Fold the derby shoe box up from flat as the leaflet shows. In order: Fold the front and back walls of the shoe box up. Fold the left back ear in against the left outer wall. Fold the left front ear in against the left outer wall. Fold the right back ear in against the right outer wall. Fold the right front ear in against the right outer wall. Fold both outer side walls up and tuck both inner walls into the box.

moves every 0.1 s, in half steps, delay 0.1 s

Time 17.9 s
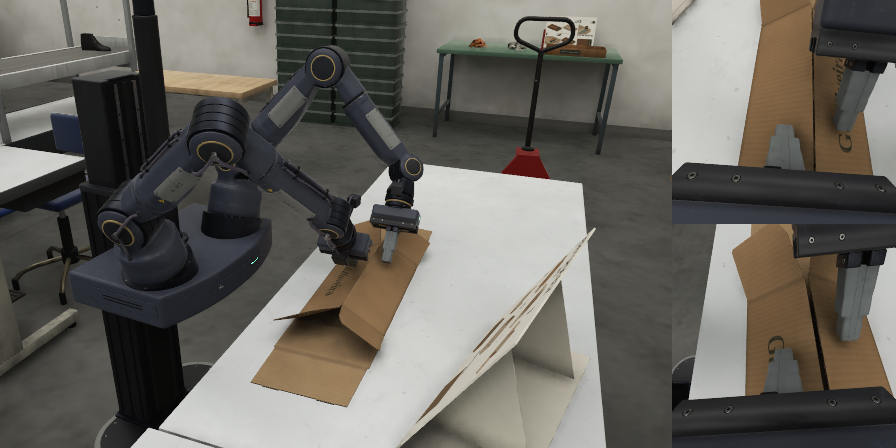C524 R513658557522576561594500465000e452561489 L532656554478576439406500535000e496552608

hold
hold
hold
R483480504 L508486497
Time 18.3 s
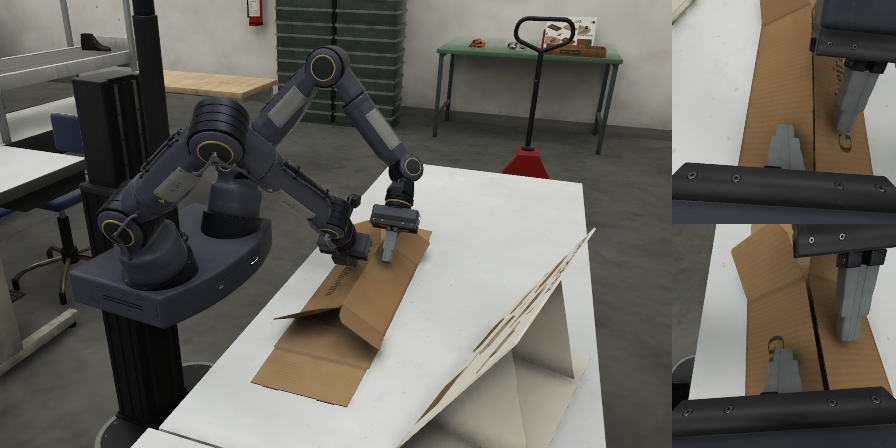C524 R513658557522576561594500465000e452561489 L532656554478576439406500535000e496552608

R464454512 L523470492
R444446520 L546458485
R431450527500498500500 L563456477
R418462531 L582460469
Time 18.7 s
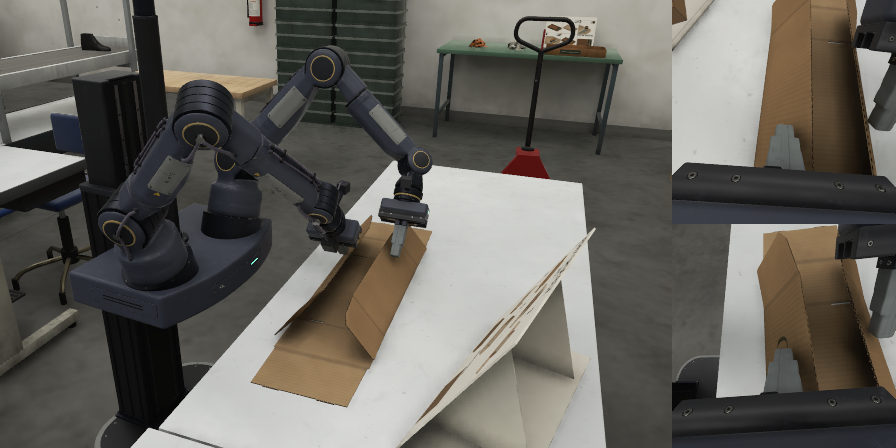C524 R504649561522577560594500465000e443552491 L541649551478577440406500535000e497553606

R414464531 L588468469498498500510
R437442523504500498500 L579464490494492501509
R471418507506500497512 L565460517488486501526
R507436469510500497500 L559470553484478500500
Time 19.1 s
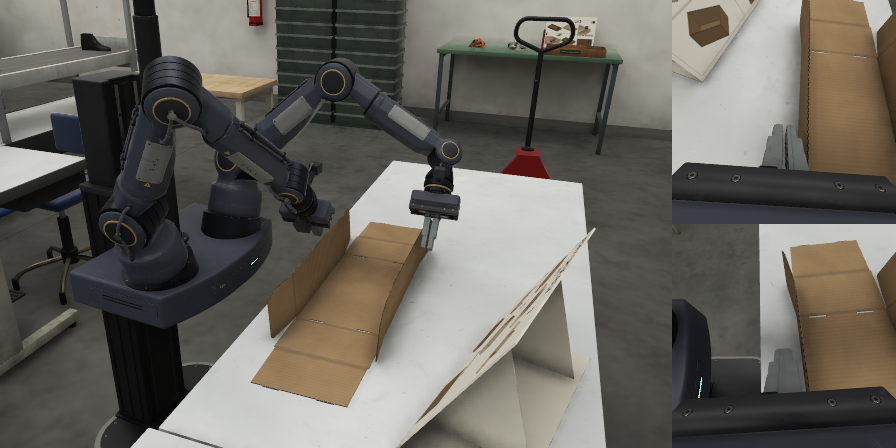C524 R491638565523575562594500465000e429544492 L557642549480574436405500530010e503559604

R534468431513500495524 L558488577484472500534
R548494409517502496500 L561502589486468500500
R548498407517502496531 L559502587486468500534e515512546
R548500407515502494500 L559500591486466500500e515516546
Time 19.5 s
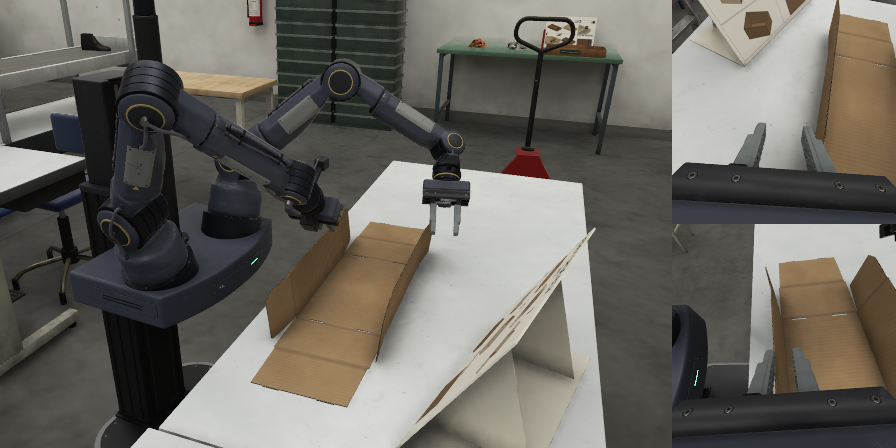C524 R500634549526568569593500464035e426548482 L569641566494567426400502510057e506561615

R548498407515502494514 L558500593486466500523e515520548
R546498408515502494500 L557500591484468502500e515524548
R544504412513502495515 L553500584486470500500
R531538439508502497500e523552456 L534502556492480501500
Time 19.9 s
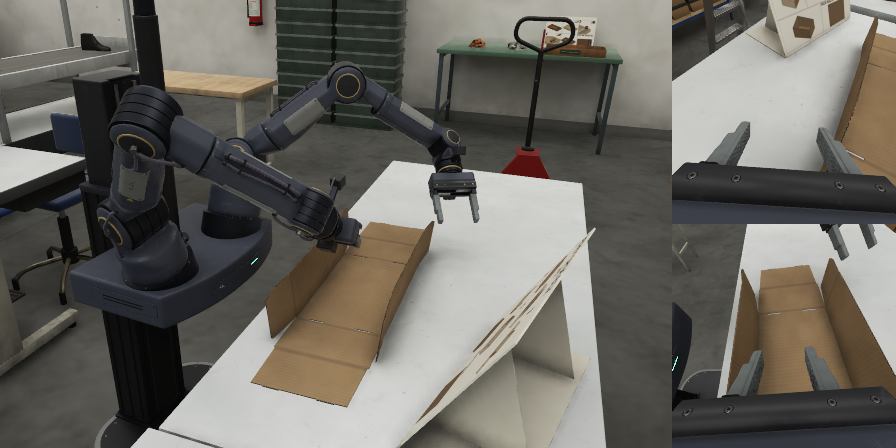C524 R510634530530559575593500463063e428556473 L582641584511558420401500487080e508565625

R513576471504502498517 L512500521
R501600494
R498596500
R498562502
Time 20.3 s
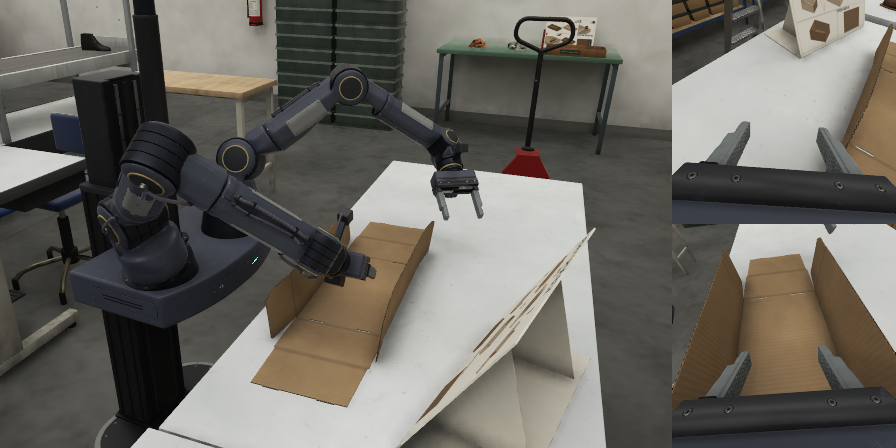C524 R512651527531557576593500462080e434568465 L583641587514558419401500483080e509566626

R498524500
hold
L498498500
hold
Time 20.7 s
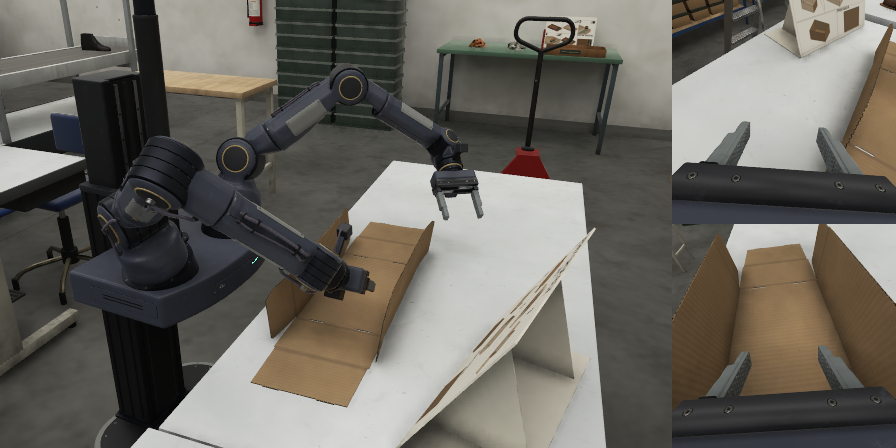C524 R512654527531558576593500462080e436570464 L583641587514558419401500483080e509566626

hold
hold
R496498498 L498498498
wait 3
R498534502 L492530503
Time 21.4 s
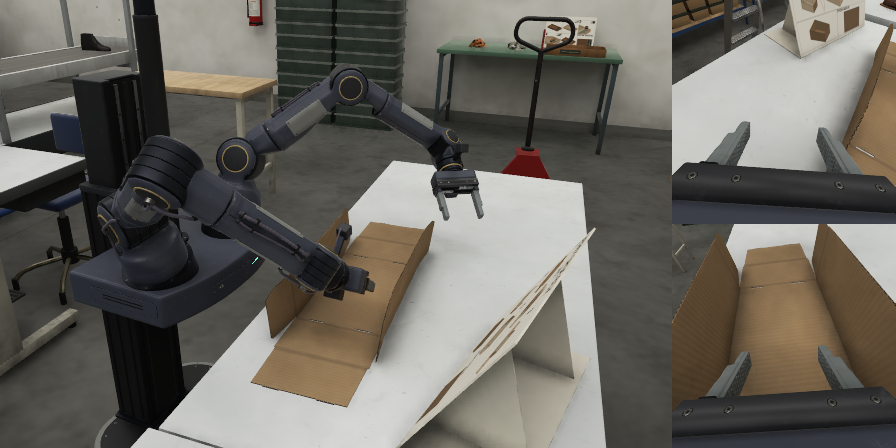C524 R511654526531558576593500462080e435570464 L584641587514558419401500483080e509566626

R498566504 L487560505
R498564502 L485576506
R498540500 L479568508498500498500
R498516500 L452538513498506498500
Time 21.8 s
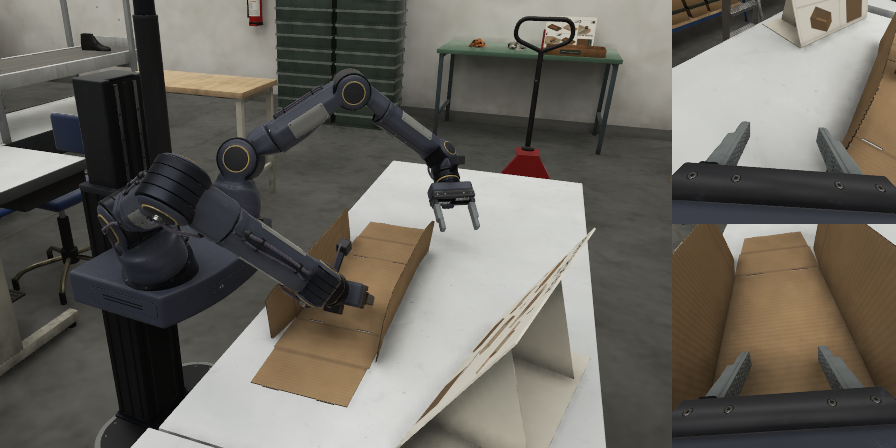C524 R512665527531557576593500462080e439578462 L582653588514558419401500483080e512571627

L424512518500514500500
L410494512500522500500
L409492500500528500500
L416492477500532500500
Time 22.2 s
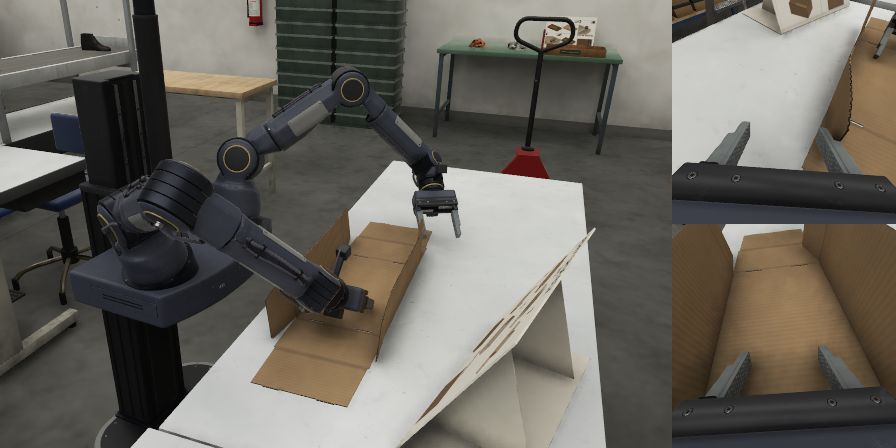C524 R511665527531557576593500462080e439579461 L567656590505557418400501494079e508566631

L425492454502534500500
L441494431502534500500e500492462
L458496421500532502492e509504453
L473498415500530502500
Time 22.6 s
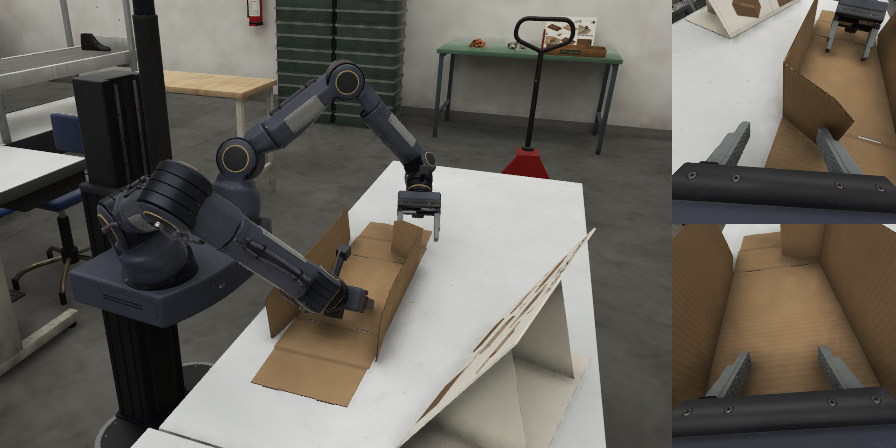C524 R511665527531557576593500462080e439579461 L553655580486558419402501517080e508564624

L481500413500528500460
L483504414500518500460
L479508419500510500460
L485506450500502500460
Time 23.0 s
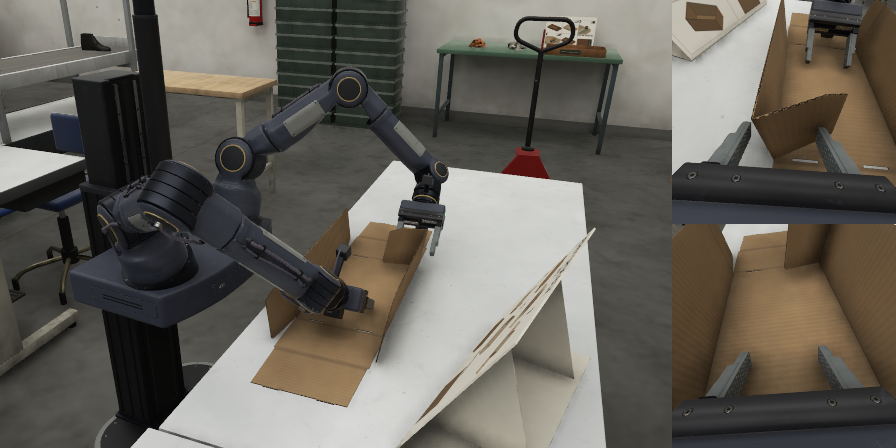C524 R512665527531557576593500462080e439579461 L549656562472557423406500534063e510567615

L494500483500500500460
L500496502500500500490
L500496504500500498490
L499496506500500498496
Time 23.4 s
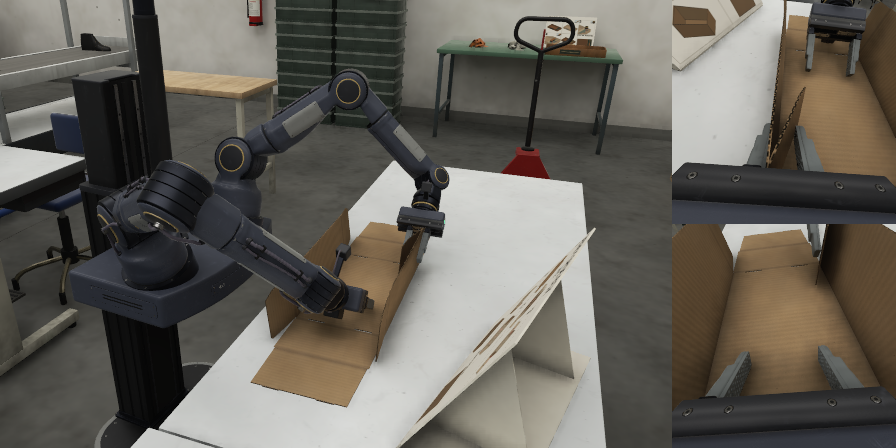C524 R511665527531557576593500462080e439579461 L548656558472557423406500535016e510567614

hold
L502498504
hold
hold
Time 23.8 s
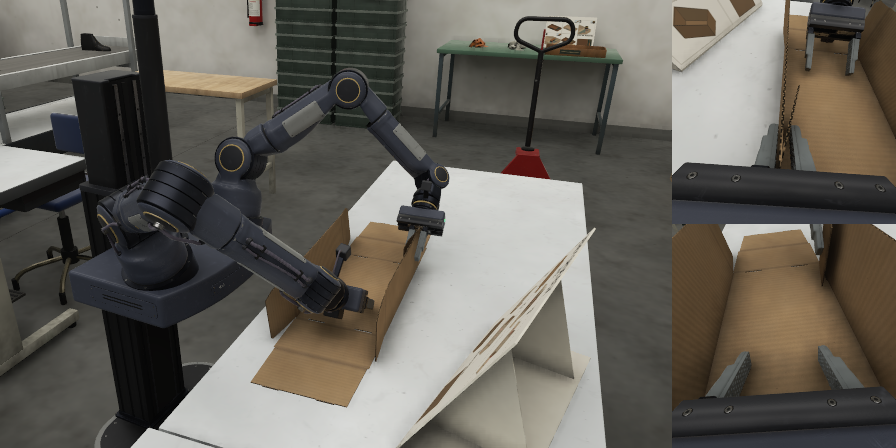C524 R511665527531557576593500462080e439579461 L548656559472558423406500535013e510567615

L498498502
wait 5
L500496502
hold
L498498502
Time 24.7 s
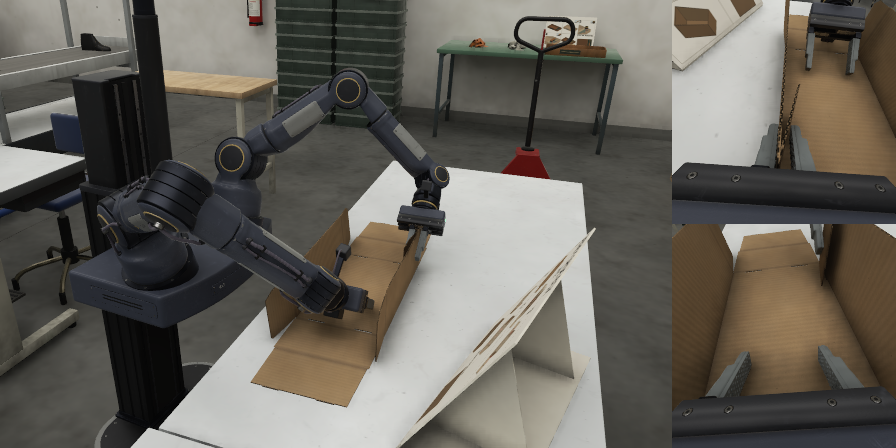C524 R511665527531557576593500462080e439579461 L548655559472558423406500534013e510566615

hold
hold
L510474535500500500517
L523448569500500500514
L532432592
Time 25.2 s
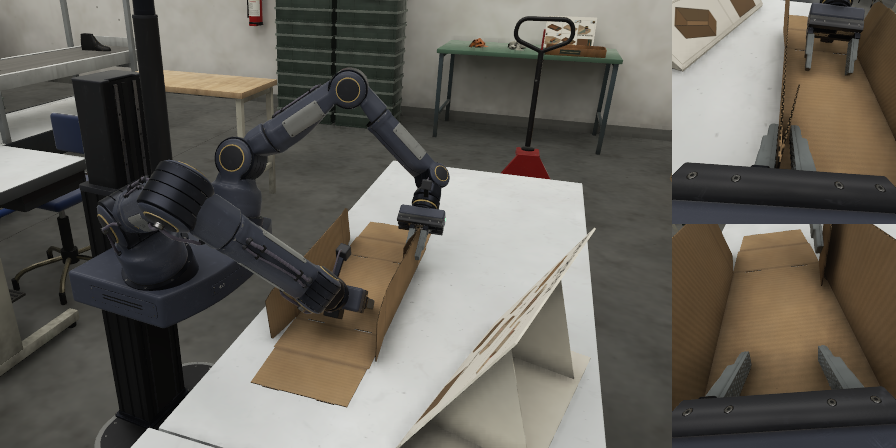C524 R512665527531557576593500462080e439579461 L549652563472558423406500534013e508564618

L525438585500500502521
L502448579
L470462569498502500515
L435478561498504500500
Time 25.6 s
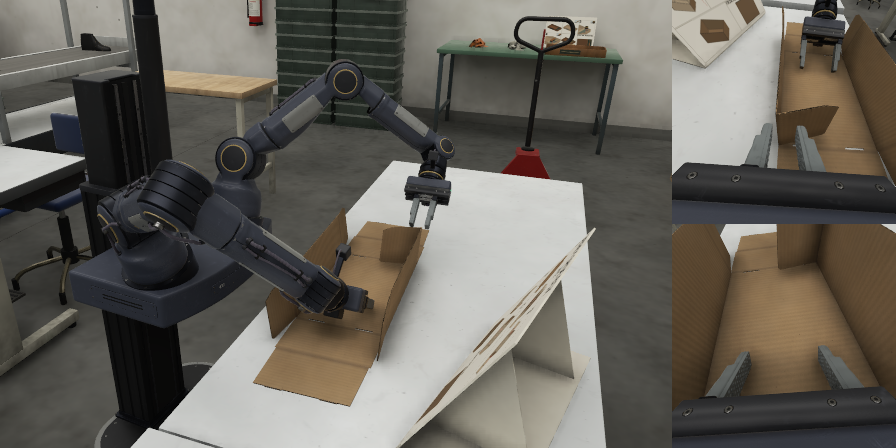C524 R512665527531557576593500462080e439579461 L552641580472557423406500534034e504560626

L414488555500506500508
L402494554
L400494554500504500508
L400496552500506500500
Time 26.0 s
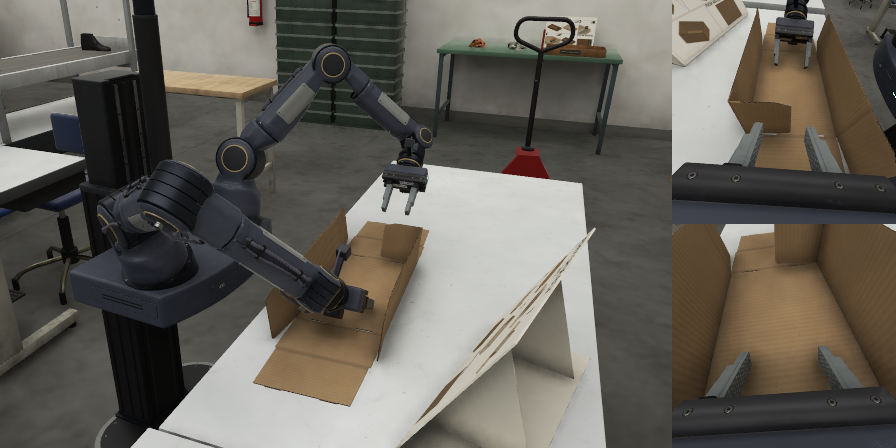C524 R511665527531557576593500462080e439579461 L535638592470557424407501537056e493550633

L400494552500506500507e449466521
L400494554500506500500e448468519
L400494554500506502508
L400496554502506502500
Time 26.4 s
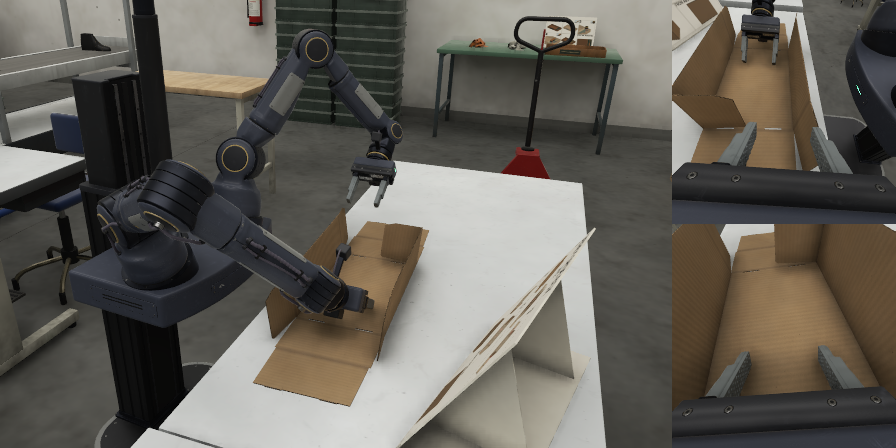C524 R511665527531557576593500462080e439579461 L514637603468557424408501540071e482544638

L400496554502506500508
L400496554500506500500
L410502549500506500500
L451536529
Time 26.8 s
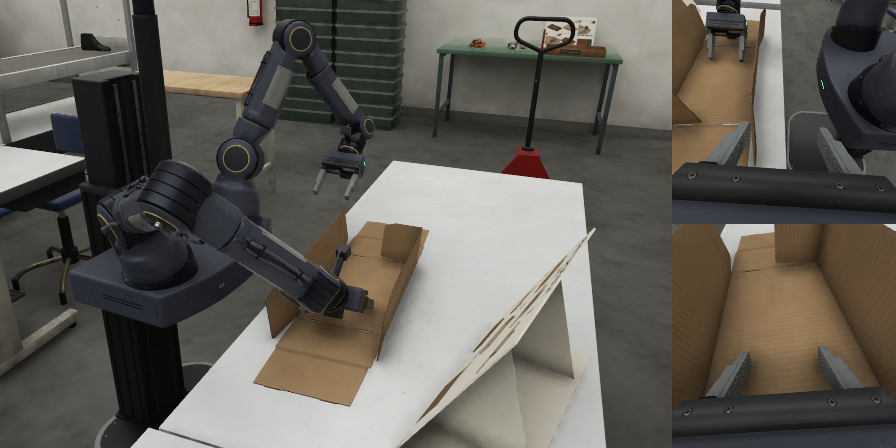C524 R511665527531557576593500462080e439579461 L494637614465557426410501543080e471539642

L495574506
L521598492
L529596489
L546558483502498500500
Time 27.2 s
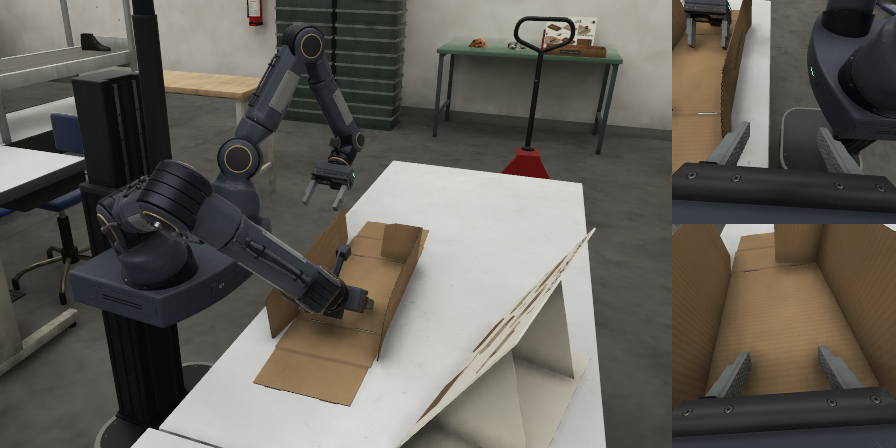C524 R512665527531557576593500462080e439579461 L493652615464557426410500544080e488549642

L565518471502496500500
L575494460500494498500
L569492453500494498500
L557492442500494500500
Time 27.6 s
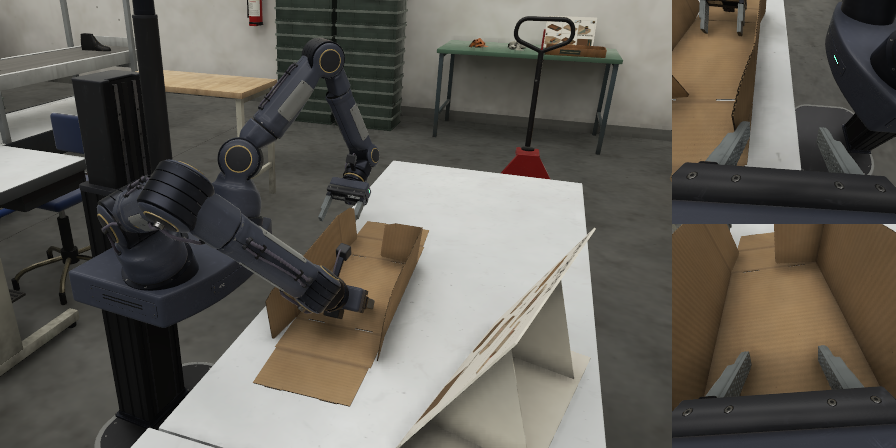C524 R511665527531557576593500462080e439579461 L507656609466557425409500541080e494553638

L540492428500492500500
L513494419500490498500
L491496419500490498492
L471498418500492500500
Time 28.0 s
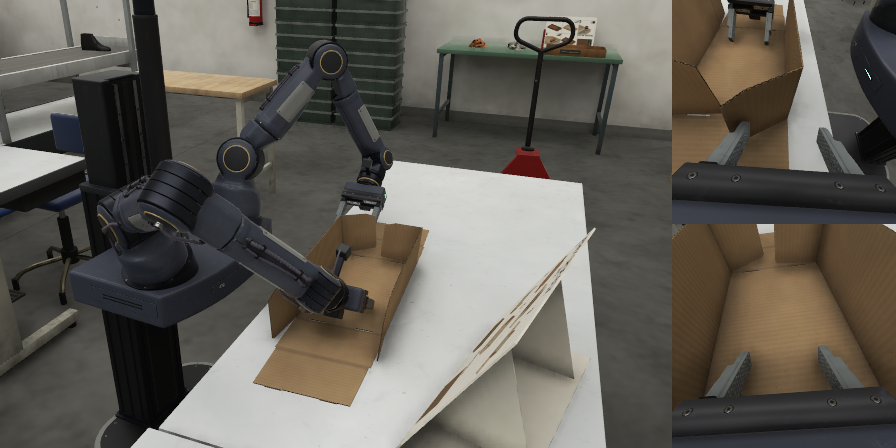C524 R512665527531557576593500462080e439579461 L513655594470558424407500536080e494551634

L460500423500494500460
L456504425500498500460
L463508432498502500460
L477506455498502500469
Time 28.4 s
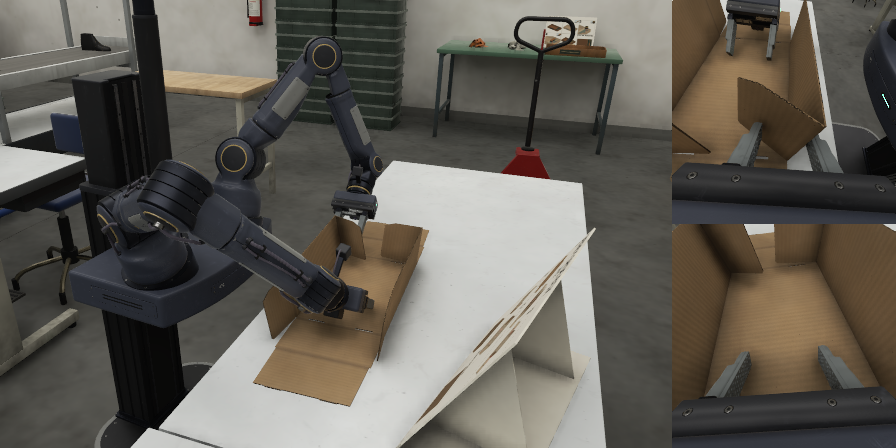C524 R511665527531557576593500462080e439579461 L506656578472557423406500534037e493550630

hold
hold
L500496502
L502496504
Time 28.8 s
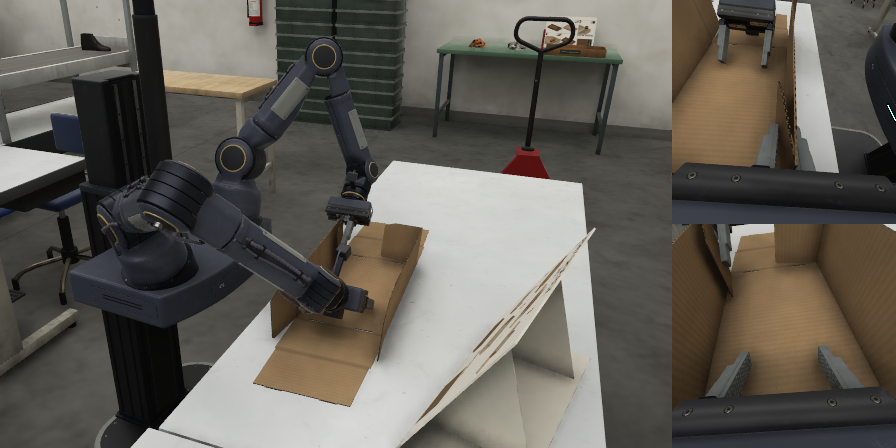C524 R511665527531557576593500462080e439579461 L504656574472557423406500534013e493550629

hold
L500498504
hold
L500498502
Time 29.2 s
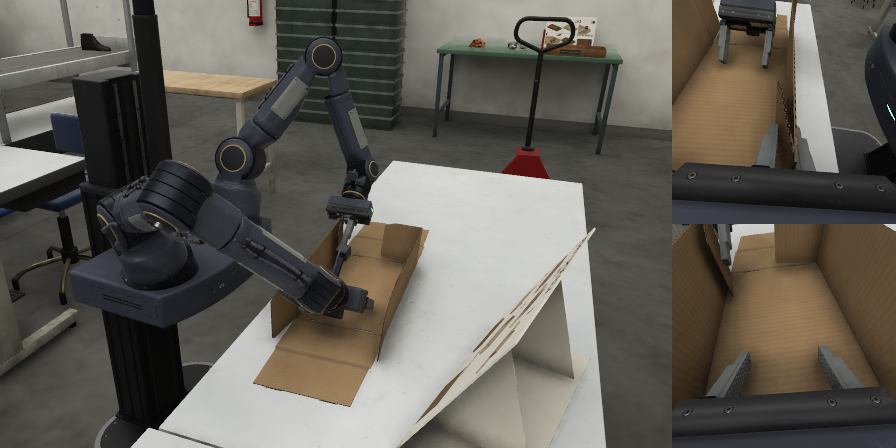C524 R511665527531557576593500462080e439579461 L504656575472557423406500534013e493550630

hold
hold
hold
L509476533500500500517
L521452563500500500513
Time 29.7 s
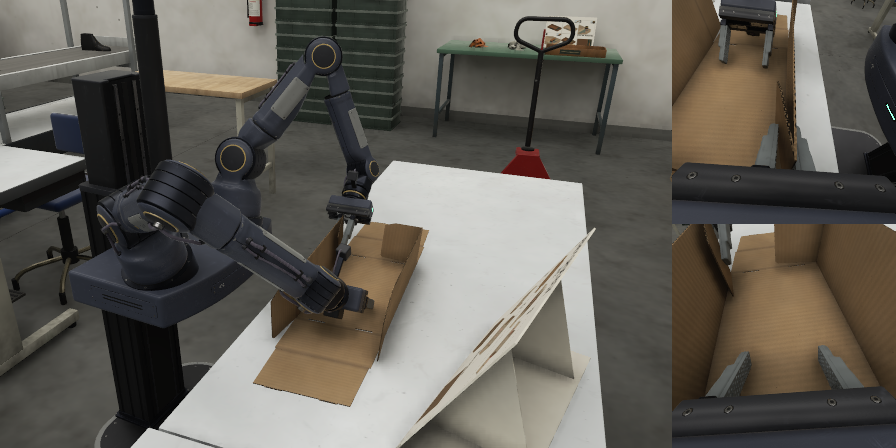C524 R512665527531557576593500462080e439579461 L505654577472557423406500534013e492549630

L528440579
R496502496 L528444575500500500523
R487476468 L540456563
R476446441 L554476542500500500535
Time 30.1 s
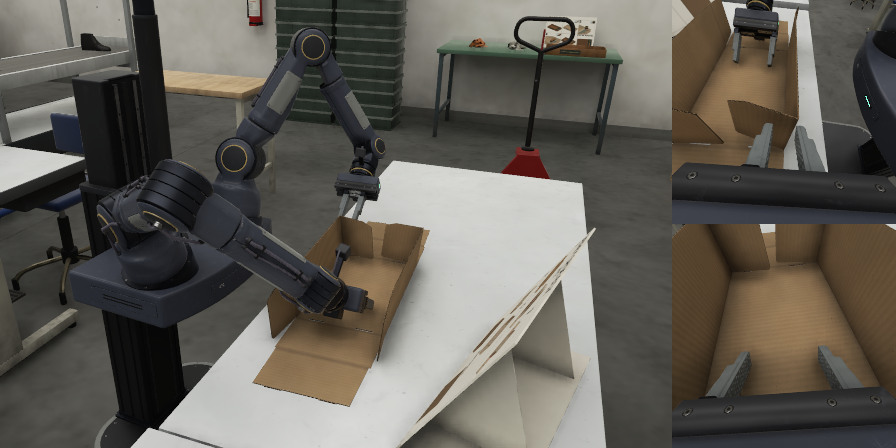C524 R511664525531557576593500462080e438577461 L512643592473557423406500534026e484545636

R472424427 L573498516500498500500
R471422429e438452501 L585518499500496500540
R472422427e441458504 L590530490500496500540e567548475
R474424425 L582538487500496500530
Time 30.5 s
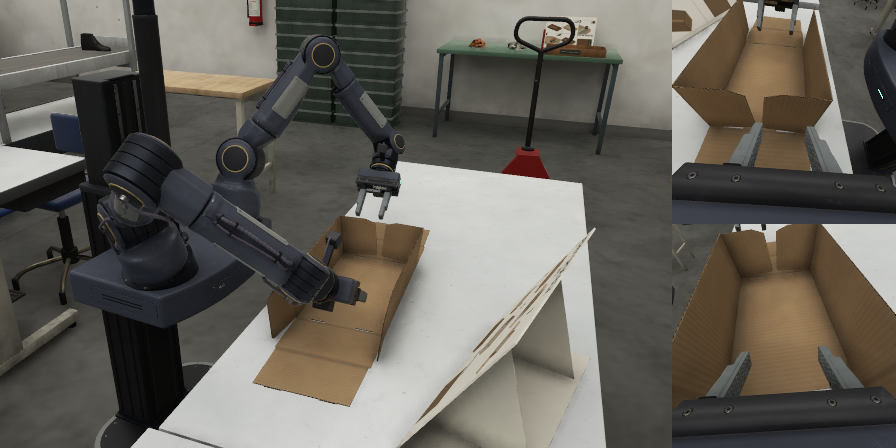C524 R505648509531558575592500462080e425566462 L529646594474557422405500532065e495552633

R492438427500504500500 L544558481
R514454427500512500500 L510576479
R546474425502522500500 L496556485
R571490423502528498500
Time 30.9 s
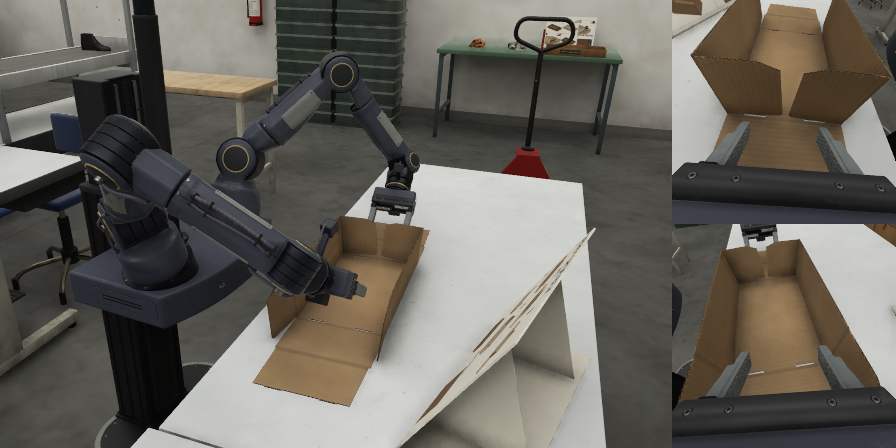C524 R508639493537558573589500454080e420563463 L534658590474557422405500531080e504561630

R583498422500530498500
R583500420500532500500
R581500422500532500500
R583502422500534500500
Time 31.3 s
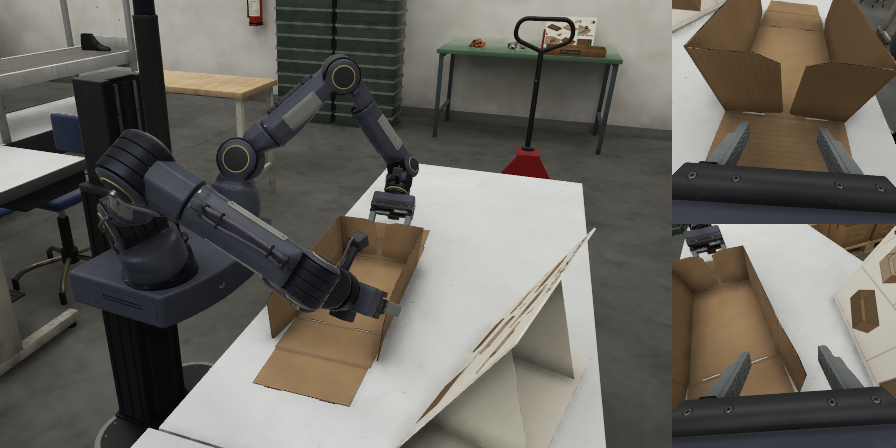C524 R525638477552557563577501436080e428569461 L534658590475557422405500531080e504561630

R576510428498530498500
R563516438498526498500
R539514460
R513504487500508500500
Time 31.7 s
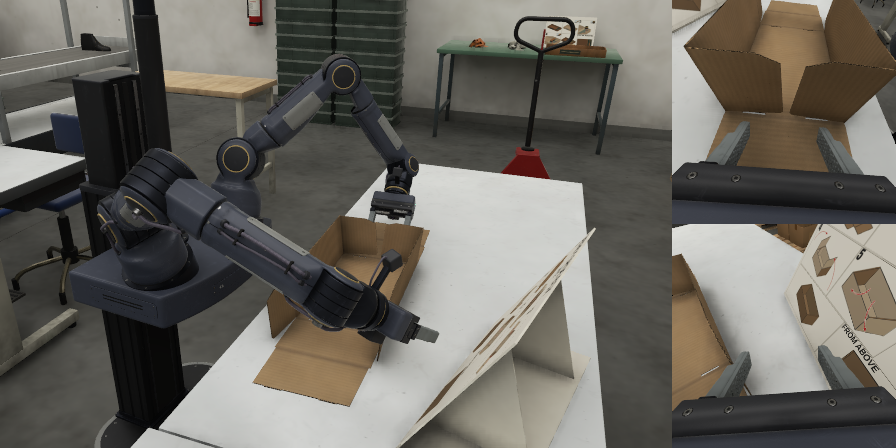C524 R538641464562557553565500424080e435575461 L535658590475557422405500531080e504561630

hold
hold
R497528506500498500500 L496522504500498500500
R495558510 L495542508500496500500
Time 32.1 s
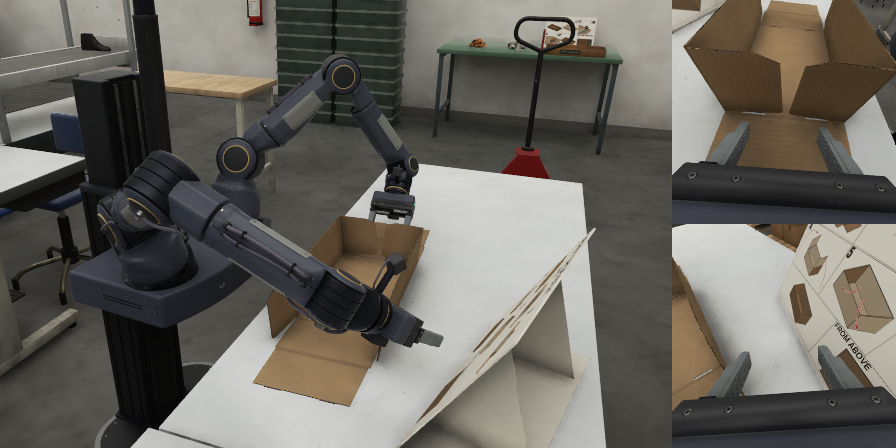C524 R538643465563557553564500423080e435576460 L534660590475557422405500530080e505561630

R493576511500496500500e506546481 L495542508
R489568513500496498500 L498528504
R461540522500490498500 L498514500
R434510535498484500500
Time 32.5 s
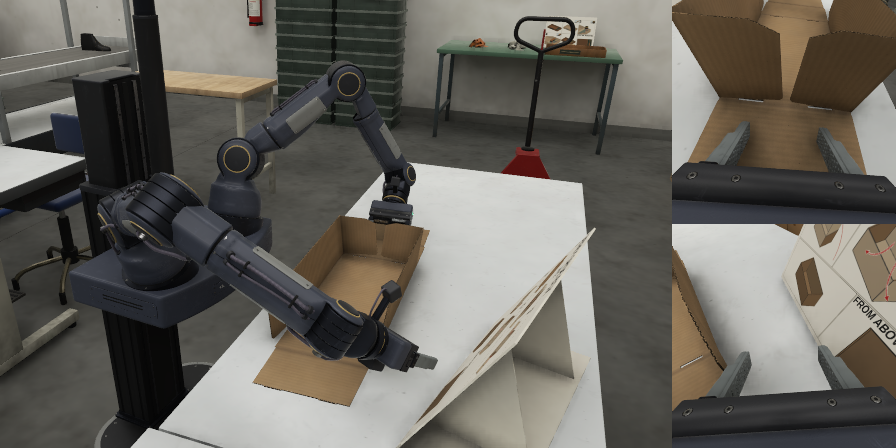C524 R535656468561557555567500426080e435583457 L534665591476556421404500529080e507565631

R423494546498478500500
R427492559500474500500
R450492571500470500500
R471492583500466502500
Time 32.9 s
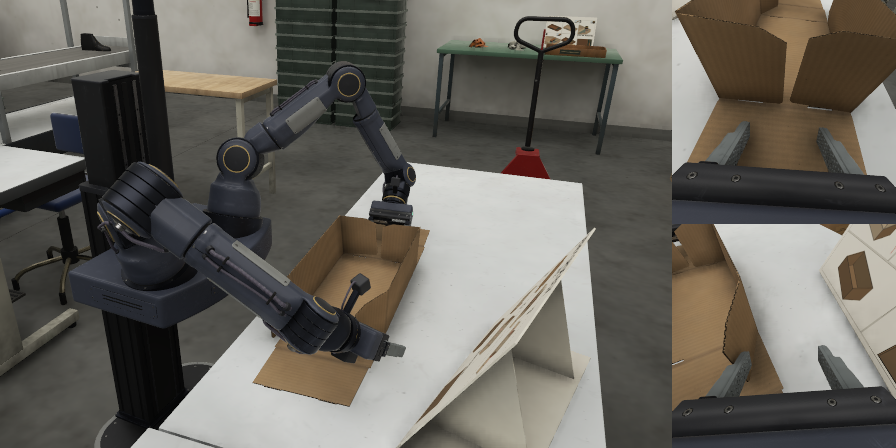C524 R521655479551557564579499439080e428577456 L534665591476556421404500529080e508566631

R499494588500466502500
R517498588502468500492
R533500584500470500500
R540500581500472500460
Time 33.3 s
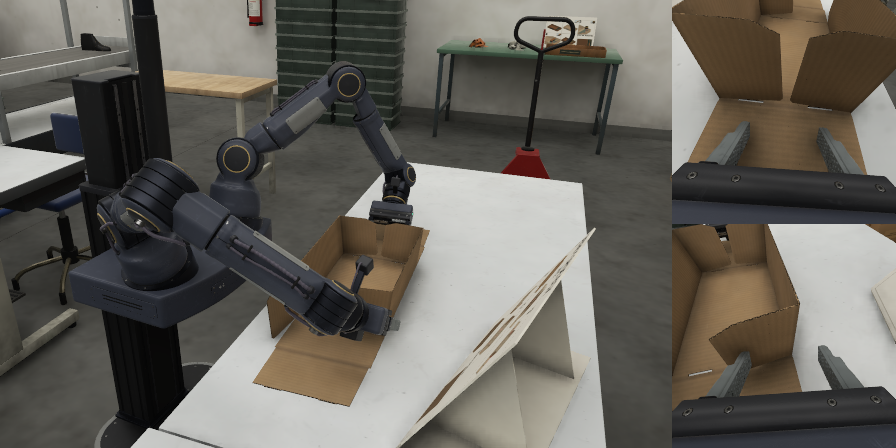C524 R523655496534557575591500459080e438579461 L534665591476556421404500529080e508566631

R540504579500480500460
R532508572500490500460
R519506546500498500460
R508500519500500500466
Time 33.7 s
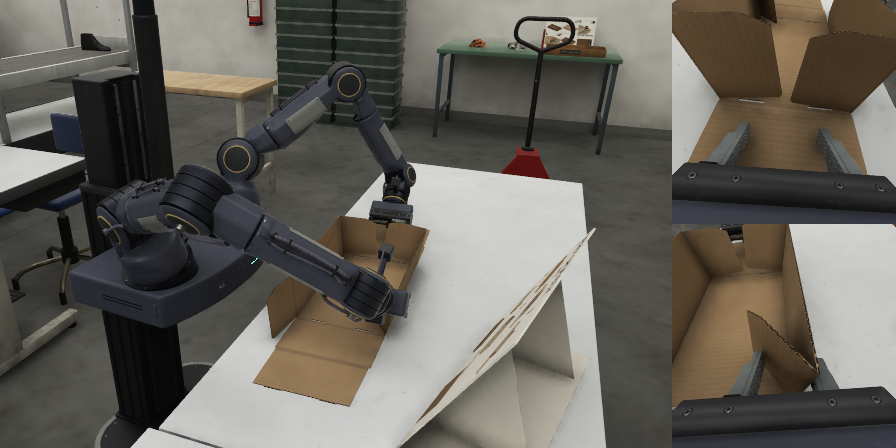C524 R530656510526558577595500468033e448582466 L534665591476556421404500529080e508566631

R500496500
R498496496
hold
R496496498
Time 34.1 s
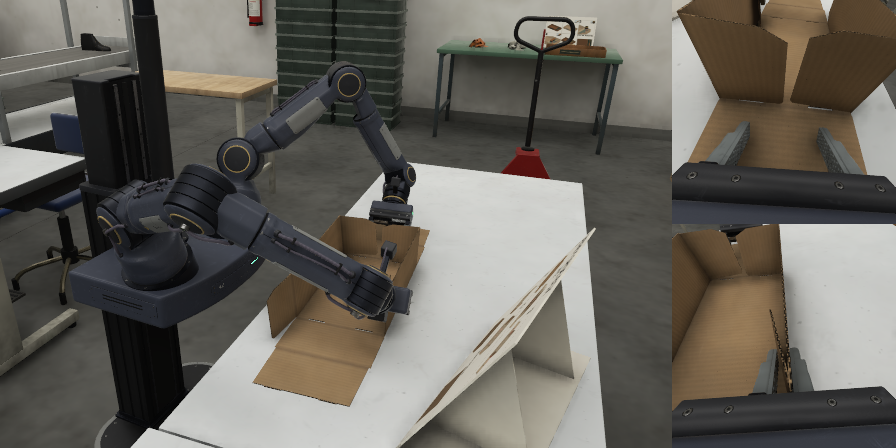C524 R530656510526557578595500468014e448582466 L534665591476556421404500529080e508566631

R496496498
hold
R498498498
hold
hold
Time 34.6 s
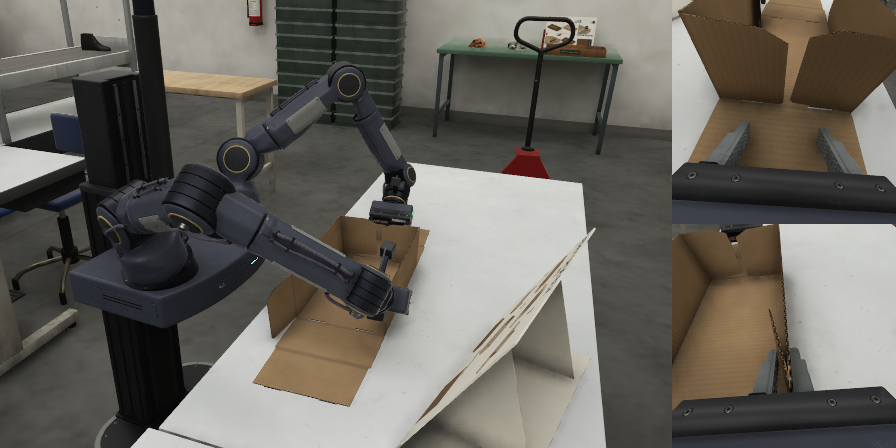C524 R530656510526557578595500468014e447581466 L534665591476556421404500529080e508566631

hold
R488472466500500498517e479492488
R475448431500500498514e462482482
R469434412500502500500e458476483
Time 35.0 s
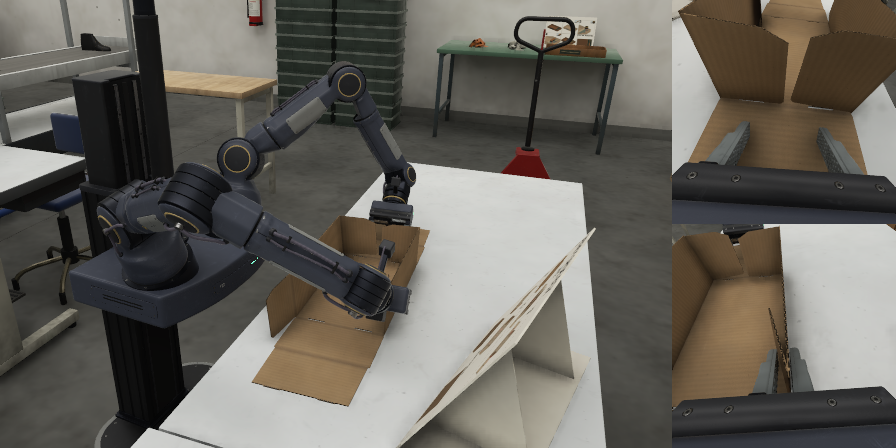C524 R528651503527557577595499468018e443580464 L534665591476556421404500529080e508565631

R465436418500500500517
R452446441
R432462462500498500514
R410478492500496500500
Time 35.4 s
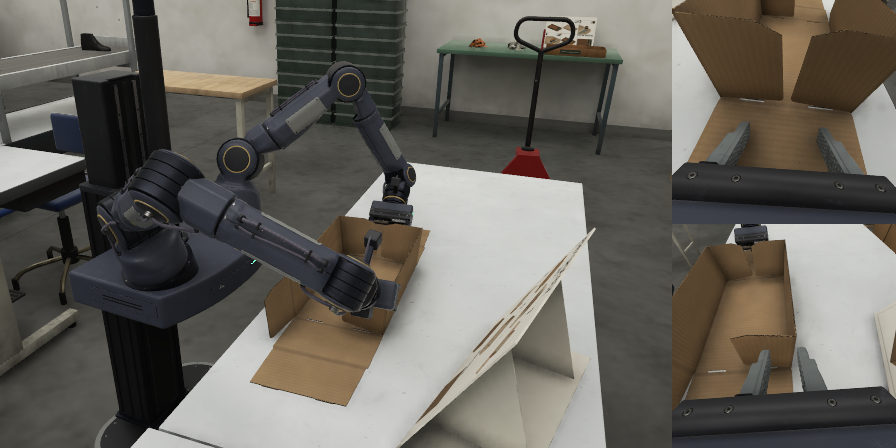C524 R518640490527557577595499468042e433573461 L534665591476556421404500529080e508566631

R398490511500494500508
R389494522
R387494522500496502508
R389494522500494502500
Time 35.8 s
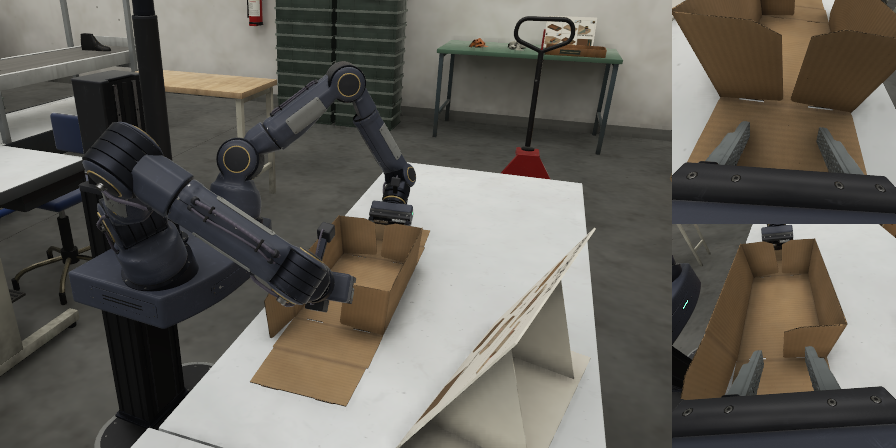C524 R496638493525558578595499470057e417562463 L534665591476556421404500529080e508566631

R391496520500494500507
R387496522500494500500e431462521
R387496522500494500508
R389496522500494502500
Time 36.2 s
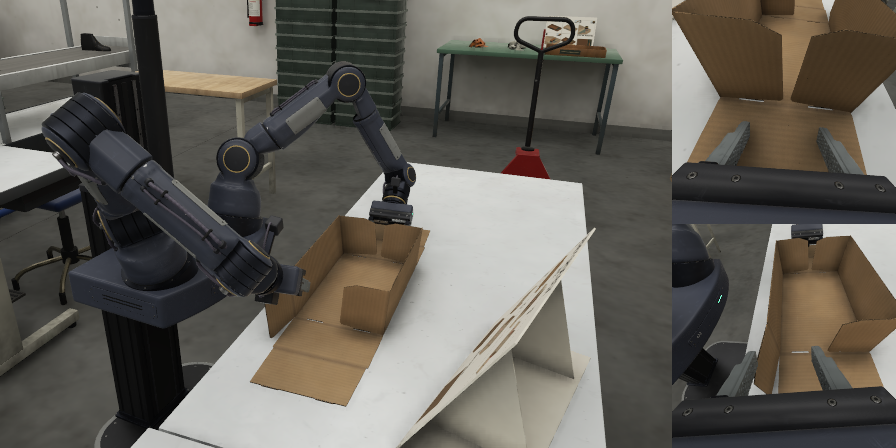C524 R474637497522558579596499474072e403553468 L534665591476556421404500529080e508566631

R387496522502494502508
R389494522
R399502519500494500500
R443536510
